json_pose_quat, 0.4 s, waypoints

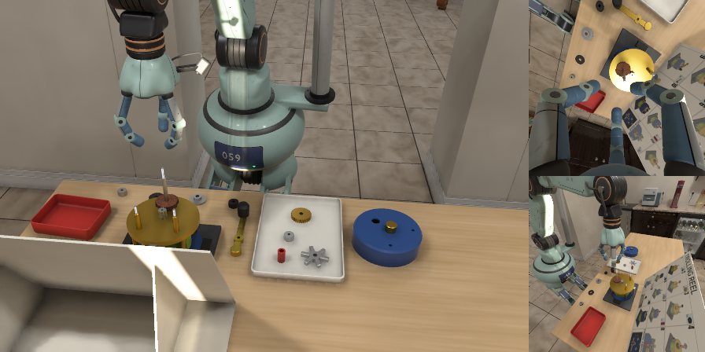R 518 -6 238, -1 -1 -100, 100 10 -1, 48, tips 0 -36 146, 26 15 146, -26 15 146. Base. Camera 1197 334 661, -80 -18 -57, -22 98 0
{"arm": {"position": [0.518, -0.006, 0.238], "rotation": [0.002, 0.672, 0.740, -0.008], "gripper": 0.048, "thumb": [0.000, -0.036, 0.146], "index": [0.026, 0.015, 0.146], "middle": [-0.026, 0.015, 0.146]}, "base": [0.000, 0.000, 0.000]}

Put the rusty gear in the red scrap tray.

{"arm": {"position": [0.531, 0.003, 0.190], "rotation": [0.004, 0.666, 0.746, -0.003], "gripper": 0.052, "thumb": [0.000, -0.034, 0.147], "index": [0.030, 0.017, 0.147], "middle": [-0.029, 0.017, 0.147]}}
